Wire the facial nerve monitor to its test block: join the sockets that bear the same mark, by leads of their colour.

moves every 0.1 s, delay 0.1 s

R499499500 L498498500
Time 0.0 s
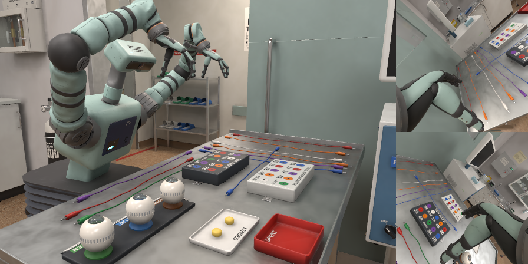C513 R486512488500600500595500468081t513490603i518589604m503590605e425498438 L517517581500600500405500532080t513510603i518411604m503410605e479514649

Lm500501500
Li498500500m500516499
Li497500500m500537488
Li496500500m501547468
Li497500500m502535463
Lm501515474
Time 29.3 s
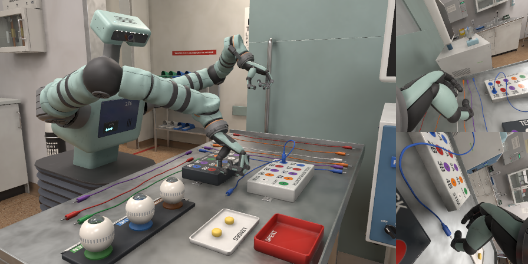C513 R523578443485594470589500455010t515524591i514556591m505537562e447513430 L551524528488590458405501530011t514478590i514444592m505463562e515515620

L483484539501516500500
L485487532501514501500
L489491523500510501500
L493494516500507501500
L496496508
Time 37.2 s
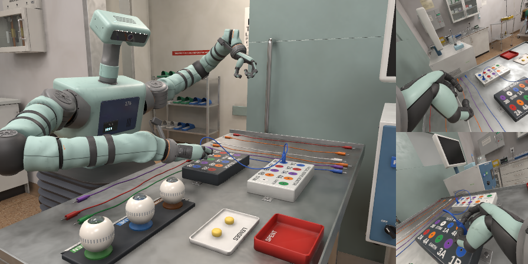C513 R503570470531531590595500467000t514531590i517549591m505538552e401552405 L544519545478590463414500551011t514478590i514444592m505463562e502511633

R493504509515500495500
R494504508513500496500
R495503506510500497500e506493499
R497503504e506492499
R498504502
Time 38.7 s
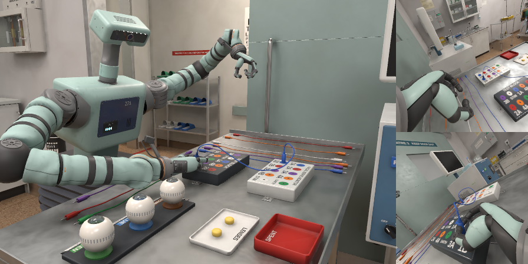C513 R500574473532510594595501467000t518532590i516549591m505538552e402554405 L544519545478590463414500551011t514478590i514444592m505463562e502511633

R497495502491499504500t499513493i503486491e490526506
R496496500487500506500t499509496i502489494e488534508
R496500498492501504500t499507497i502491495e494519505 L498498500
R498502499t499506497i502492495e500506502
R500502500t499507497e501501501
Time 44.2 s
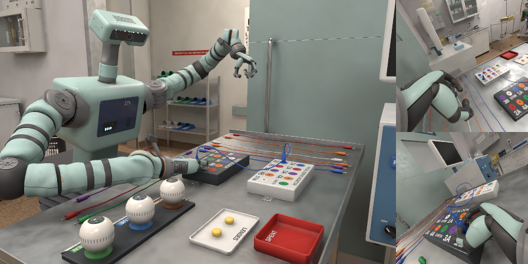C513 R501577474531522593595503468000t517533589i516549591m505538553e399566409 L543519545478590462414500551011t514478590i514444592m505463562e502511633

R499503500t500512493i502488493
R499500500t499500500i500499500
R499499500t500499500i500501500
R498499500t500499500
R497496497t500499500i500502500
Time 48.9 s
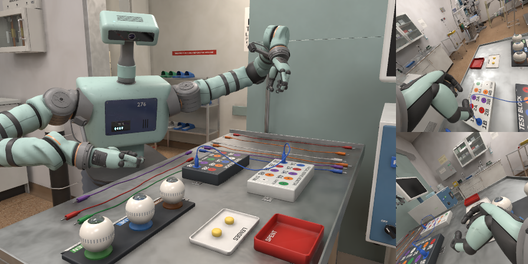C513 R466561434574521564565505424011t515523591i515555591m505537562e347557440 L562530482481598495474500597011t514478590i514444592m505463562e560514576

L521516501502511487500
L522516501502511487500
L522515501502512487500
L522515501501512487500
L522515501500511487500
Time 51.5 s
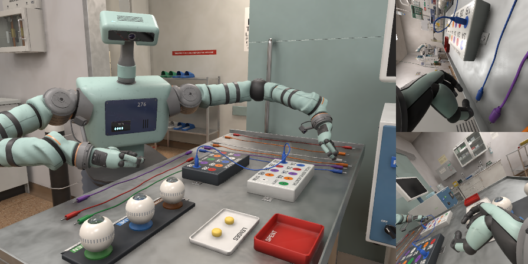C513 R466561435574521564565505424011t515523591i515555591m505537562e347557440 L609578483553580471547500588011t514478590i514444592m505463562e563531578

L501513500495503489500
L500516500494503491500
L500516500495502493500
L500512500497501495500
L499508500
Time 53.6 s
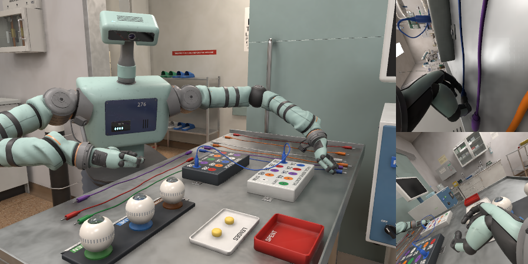C513 R466561435574521564565505424011t515523591i515555591m505537562e347557440 L610588482564567462552500586001t515471590i516451591m505463559e562538580

Lm500500497
Li503517489
hold
L499497501t503483489m500500498
L499491500501498502500
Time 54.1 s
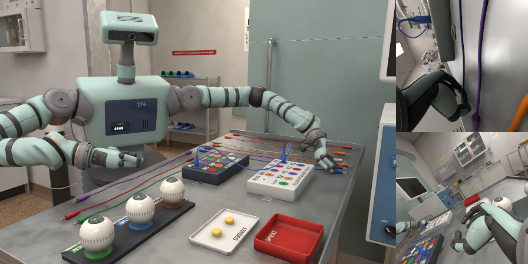C513 R466561435574521564565505424011t515523591i515555591m505537562e347557440 L610588482564567462552500586001t514471590i516452592m505463555e562538580

L499483499503496505500
L497475499504493507500m500499498
L496471499505490509500
L495469499505489511500
L495470498505488513500
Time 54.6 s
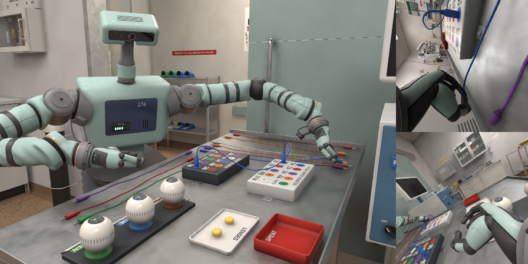C513 R466561435574521564565505424011t515523591i515555591m505537562e347557440 L608575481556580478536500593001t514471590i516452592m505462553e562529577

L494473497504488513500
L494474497504488513500
L493475498503488514500
L493476498502488514500
L493478497502488513500
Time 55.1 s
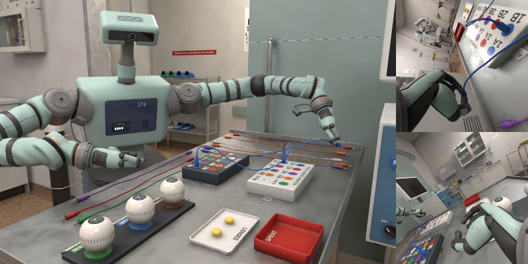C513 R466561435574521564565505424011t515523591i515555591m505537562e347557440 L605563480539592493516500599001t514471590i516452592m505462553e563526572

L492480497501488513500
L492482497500488513500
L492483498500488514500
L492485498500488514500
L492487498499488513500
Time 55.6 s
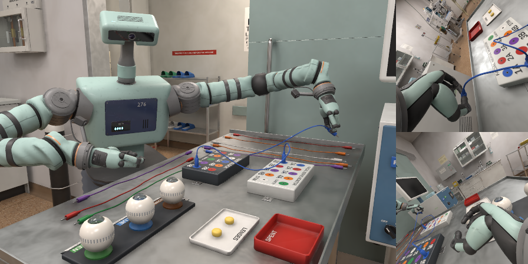C513 R466561435574521564565505424011t515523591i515555591m505537562e347557440 L601555479514599501493500600001t514471590i516452592m505462553e564525566

L492489498498488513500
L492490498497488513500
L492491499496488513500
L491493499496488513500
L491495499496488513500
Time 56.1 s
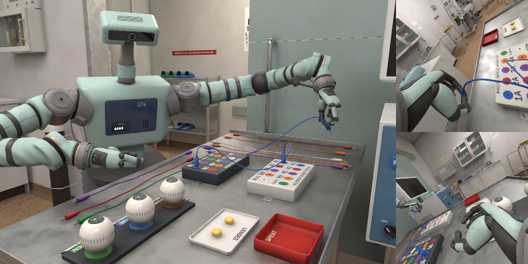C513 R466561435574521564565505424011t515523591i515555591m505537562e347557440 L596550477489599496470500595001t514471590i516452592m505462553e564523566

L491496499495488513500
L490497499494488513500
L490499499493488512500
L490501499493488512500
L490503499493489512500
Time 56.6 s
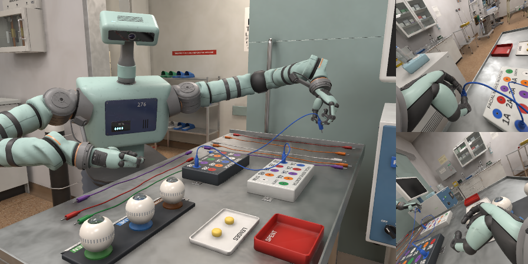C513 R466561435574521564565505424011t515523591i515555591m505537562e347557440 L590550475468593480448501586001t514471590i516452592m505462553e563522571

L491506500492488511500
L491510500492488510500
L491515500491488510500
L492520500491489510500
L494525501492490508500
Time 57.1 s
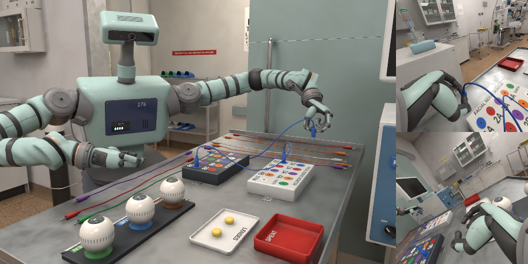C513 R466561435574521564565505424011t515523591i515555591m505537562e347557440 L585557474458580458430501572001t514471590i516452592m505462553e561520579

L496527501493492506500
L497522501495495504500
L498515501497497502500
L499507501
hold
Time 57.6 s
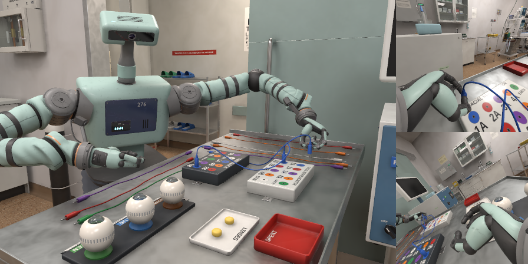C513 R466561435574521564565505424011t515523591i515555591m505537562e347557440 L584568474457574448424501565001t514471590i516452592m505462553e560522580

L499498501500500500500
hold
L498498501
L495499500
L492501500499500500500
L489503501
L487505501499500500500t504482489
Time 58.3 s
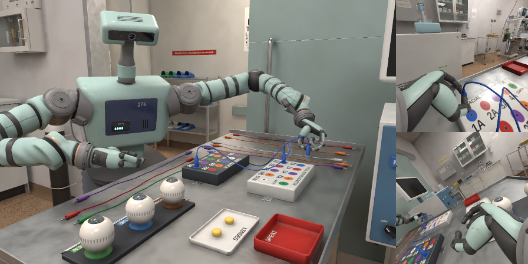C513 R466561435574521564565505424011t515523591i515555591m505537562e347557440 L582569474456573447424501565001t514471590i516452592m505462553e560521581

L489505500499500500500
L492506500
L495506500499500500500
L498505501
L499504501
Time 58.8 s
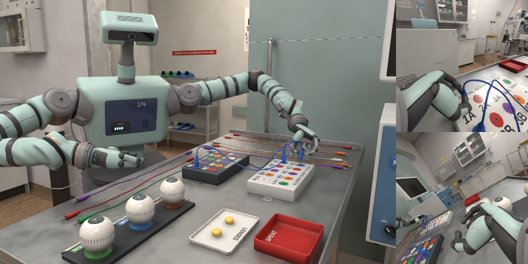C513 R466561434574521564565505424011t515523591i515555591m505537562e347557440 L578573474456572446424502565001t516471591i516452592m505462553e560522581

L500503501
L500503501
hold
hold
L499500501
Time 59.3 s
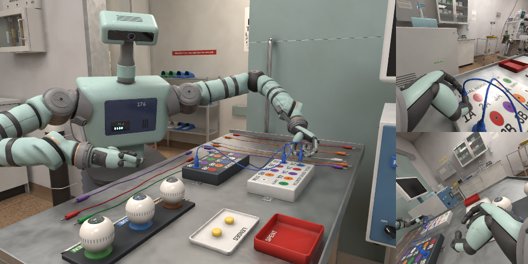C513 R466561435574521564565505424011t515523591i515555591m505537562e347557440 L578574474457572446424503565001t517471590i516452592m505462553e560522581

L500497501
L501497501
L502497502
L501500502
L500502502
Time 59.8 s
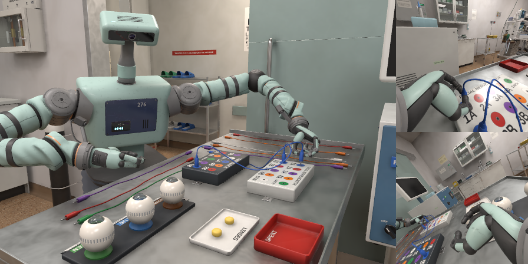C513 R466561434574521564565505424011t515523591i515555591m505537562e347557440 L579574474457572446424502565001t517471590i516452592m505462553e560522581

L499502501
hold
hold
hold
L499500500
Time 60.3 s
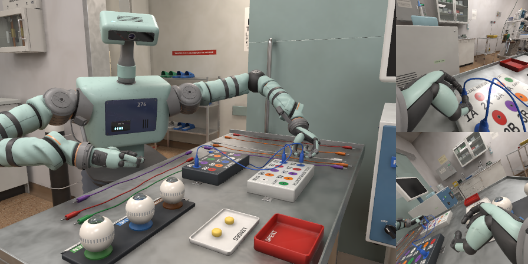C513 R466561435574521564565505424011t515523591i515555591m505537562e347557440 L579575474456572446424502565001t517471590i516452592m505462553e560522581

L499501500
L500501501
hold
hold
L497501500t501480486i504519485
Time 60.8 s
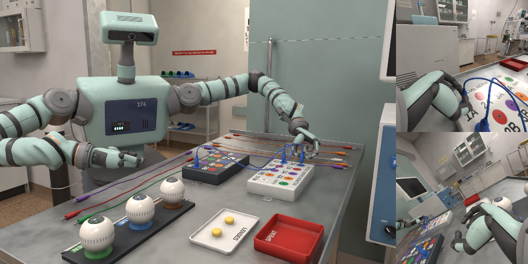C513 R466561435574521564565505424011t515523591i515555591m505537562e347557440 L579575474456572446424502565001t517471590i516452592m505462553e560523581

L496502500t501477484i505521483
L497501500t502477483i505521482
hold
hold
L498502501
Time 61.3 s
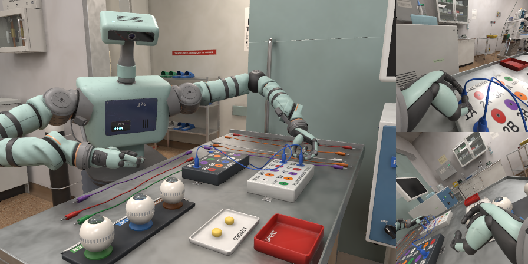C513 R466561435574521564565505424011t515523591i515555591m505537562e347557440 L578576474457572446424502565001t517471591i515452591m505462553e560523581

L497503501
L497505501e501500497
L498506501
L498507500
L498508500
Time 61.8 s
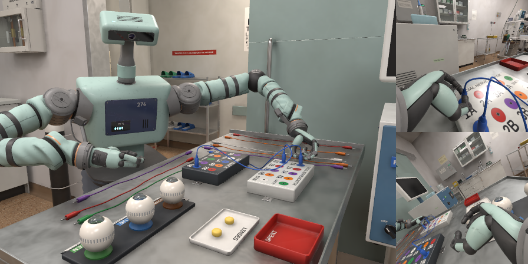C513 R466561435574521564565505424011t515523591i515555591m505537562e347557440 L578577474457572446424503564001t517471590i516451591m505462553e561522580

L498508501
L497508500
L497508500
hold
hold
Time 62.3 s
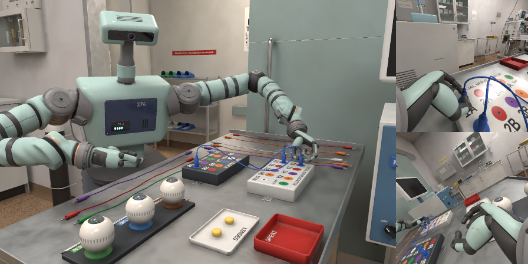C513 R466561435574521564565505424011t515523591i515555591m505537562e347557440 L578577474457572445424503564001t517470590i516451590m505462553e561523580

L498504500t500487493i502513493
L498502500t500500501i500501500
L497501500t500501500i500499500
L498500500t499502500i499498500
L500495503t500502500i500498500
L502490506t500503500i499497500
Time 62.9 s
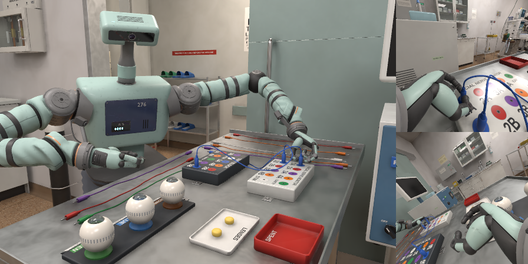C513 R466562434574521564565505424011t515523591i515555591m505537562e347557440 L578578474456572446424502565003t517472590i516449591m505462553e560522580

L504484508t500503500
L506478510t499503500i499498500m500501502
L507471511t498503500i499497500m500500505
L507467511i500498501m500500505
L506468510i500498501m500500505
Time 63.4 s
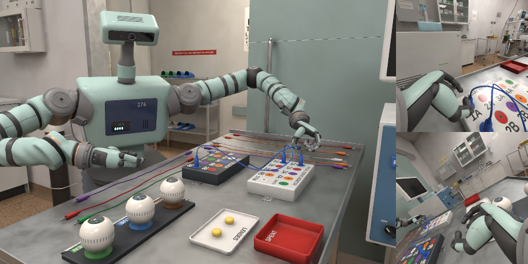C513 R466561435574521564565505424011t515523591i515555591m505537562e347557440 L581567479457572446424502565009t516476590i515445591m505463556e557516585

L504472508m500500505
L503478505t499500500
L502485503m500500502
L501492502
hold
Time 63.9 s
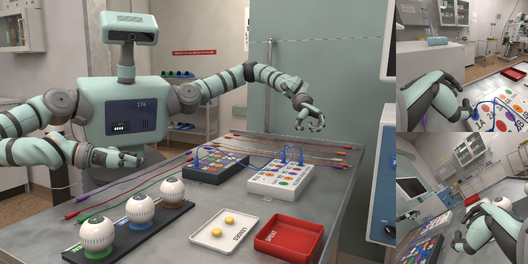C513 R466561435574521564565505424011t515523591i515555591m505537562e347557440 L584555481456572446424502565010t515477590i515444592m505463562e555512587

Lm500500501
hold
hold
B500495503
B500488508
B500479513
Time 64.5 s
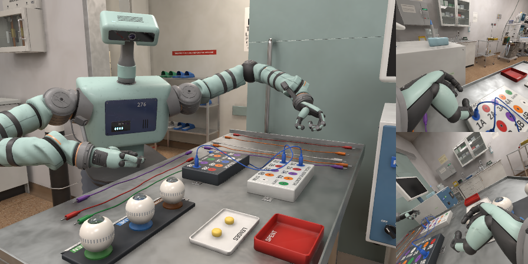C513 R466561434573521565566505425011t515523591i515555591m505537562e346557438 L583556482457572446423502564010t515477590i515444592m505463563e553512587

B500470518
B501462523
B501455527
B501449531
B502444535
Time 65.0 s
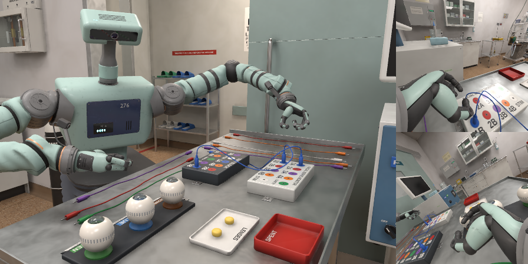C513 R457561427567521572572505431011t515523591i515555591m505537562e338557420 L570555486462572442417502556010t515477590i515444592m505463563e530512587

L498498501 B502440537
B502436539
B502433541
B503431543
B503431542
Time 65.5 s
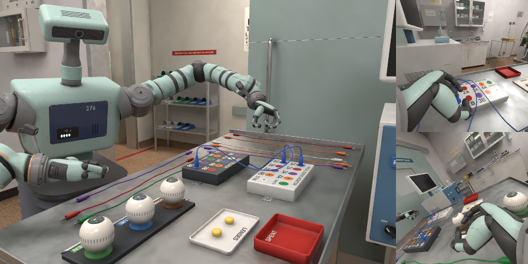C513 R446561414555521581582505443011t515523591i515555591m505537562e329557389 L548555489472572437410502543010t515477590i515444592m505463563e493512584

B502432541
B502434540
B502438539
B502442536
B501447533
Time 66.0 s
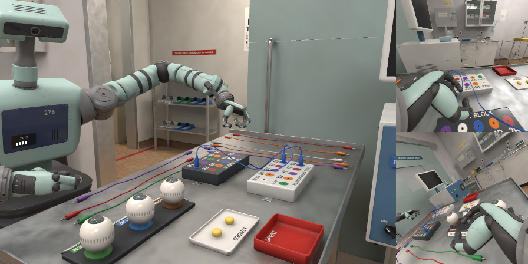C513 R437561399542521588590505456011t515523591i515555591m505537562e326557357 L526555489482572433404502529010t515477590i515444592m505463563e458512574

B501453529
B501460525
B501468520
B500476515
B500484509
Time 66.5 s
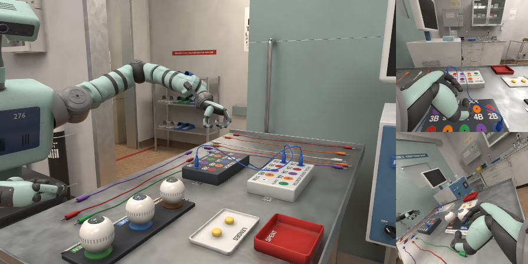C513 R433562390534520592593505464011t515523591i515555591m505537562e326557338 L514555487488572432402502520010t515477590i515444592m505463563e438512567

B500493504
hold
hold
L499499505502498500500
L498498506506495499500
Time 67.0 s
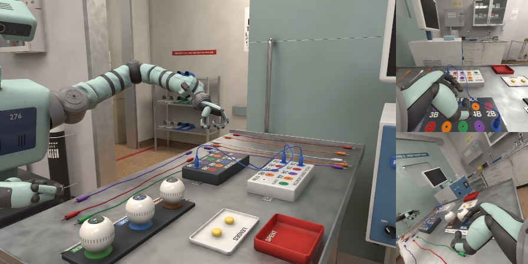C513 R433561390533521592594505465011t515523591i515555591m505537562e326557336 L513556489490574433402502517010t515477590i515444592m505463563e436511566

L497498509509492499500
L497498512511490499500
L498498514512489499500
L499498516513488500500
L500498517514488501500
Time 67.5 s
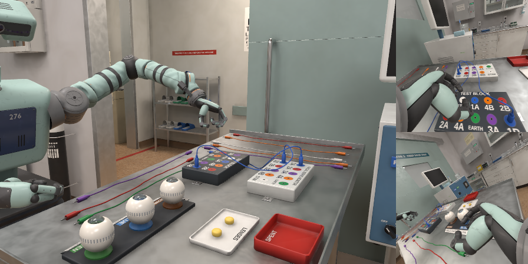C513 R433561389533521592594505465011t515523591i515555591m505537562e326557336 L513556496501586448400501500010t515477590i515444592m505463563e433507566

L500498517514488501500
L499498518514488501500
L499498518514487502500
L499498518513487503500
L500499518513488504500
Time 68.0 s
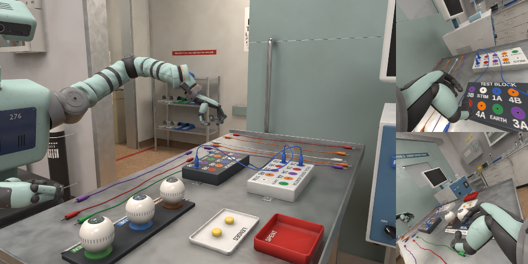C513 R433561389533521592594505465011t515523591i515555591m505537562e326557336 L514556506508596473403501476010t515477590i515444592m505463563e434507565

L500499518513488504500
L500499519513488505500
L500499519513488506500
L500500519513488506500
L500503520513488507500
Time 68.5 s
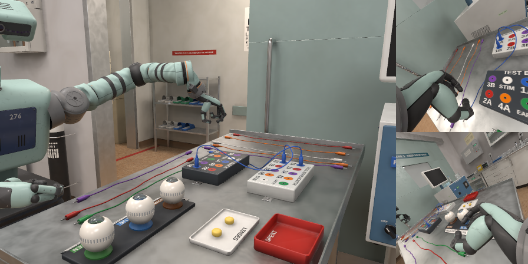C513 R433561389533521592594505465011t515523591i515555591m505537562e326557336 L514556518502600498411501455010t515477590i515444592m505463563e442517563

L500506520512488508500
L501510519512488508500
L501514519512488508500
L501521520511488509500
L500527519510489509500
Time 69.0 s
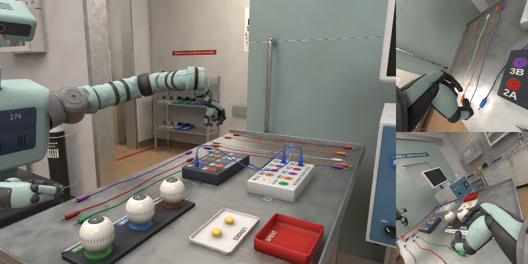C513 R433561389533521592594505465011t515523591i515555591m505537562e326557336 L515563529484597519424500435010t515477590i515444592m505463563e450526558

L500530516509490508500
L500530512507492507500
L500524508504495504500
L499516505502498502500
L498507502501499501500
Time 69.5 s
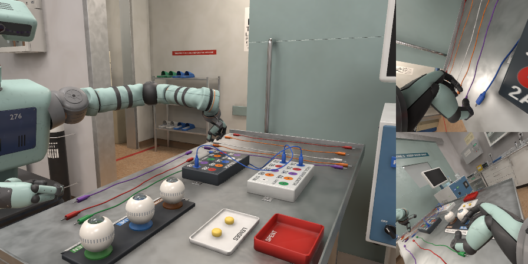C513 R433561389533521592594505465011t515523591i515555591m505537562e326557336 L515578536471592526433500426010t515477590i515444592m505463563e454533555

hold
hold
hold
L498503500501501501500
L497508499502503502500
L497512499503504503500
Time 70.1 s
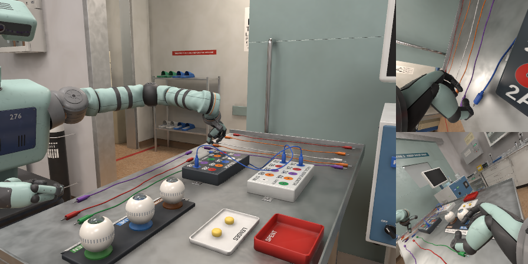C513 R433561389533521592594505465011t515523591i515555591m505537562e326557336 L515580536470591528432500427010t515477590i515444592m505463563e454534554

L497514499503504503500
L497515499503503502500
L497513499502502502500
L498509500
L498506500
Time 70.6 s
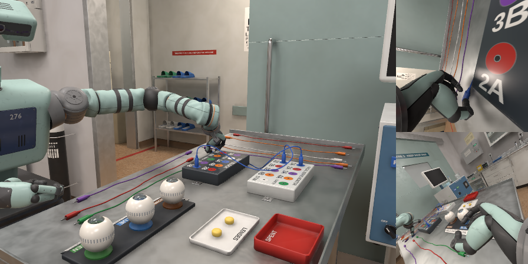C513 R433561389533521592594505465011t515523591i515555591m505537562e326557336 L514588535467588534428500431010t515477590i515444592m505463563e455538553

hold
hold
Lt500499500i500502500
L499500500t500497499i500503499m500500499
Lt500492497i501507497m500500497
Lt501487495i502512495
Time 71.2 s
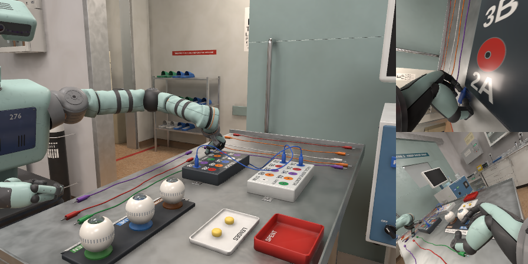C513 R433561389533521592594505465011t515523591i515555591m505537562e326557336 L514589535468588534428500431006t515474589i515447590m505463561e455539553

Lt502483492i503515492m500500497
Lt502488495i502511495m500500497
hold
L499499501t501492496i502508496m500500497
Lt501490495i502510495
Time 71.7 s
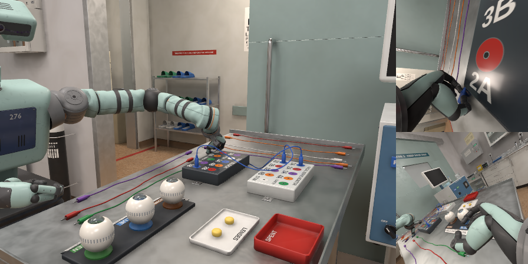C513 R433561389533521592594505465011t515523591i515555591m505537562e326557336 L514589535468588534428500431001t515470589i515450590m505463557e455539553

L499498501t501488493i502513493m500500498
L499490500498502497500t502486492i503514492m500500498
L499480499495504495500t501488493i501513492m500500498
L498470496492505493500t502490495i501511494m500500498
L499465493490506491500t501493497i501508497m500499498
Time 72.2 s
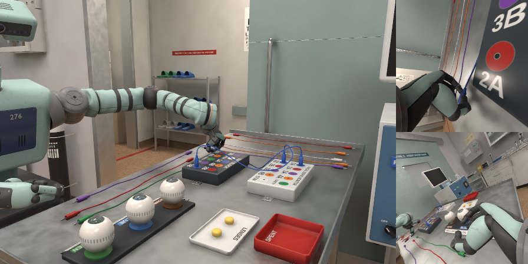C513 R433561390533521592594505465011t515523591i515555591m505537562e326557336 L514582534475593529425500434000t515470589i517450591m505463554e452533557

L500465490488507490500
L501466488487508490500t501491496i501509495
L502468487486508490500t501492496
L502470485485508490500t501490495i502510494
L503472484485508491500t502488494i502512493
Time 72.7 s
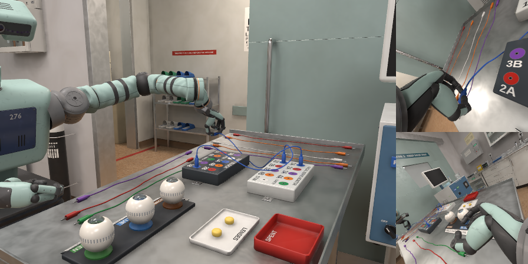C513 R433561389533521592594505465011t515523591i515555591m505537562e326557336 L516566527494599509417500445001t515470590i516450591m505462552e443519563

L503475484485508491500t502486492i503513491
L503478483485508492500t502485491i503515491
L503480482484508492500t502483489i504516489
L504484482484508492500
L504486482484508493500t502482489i504517489
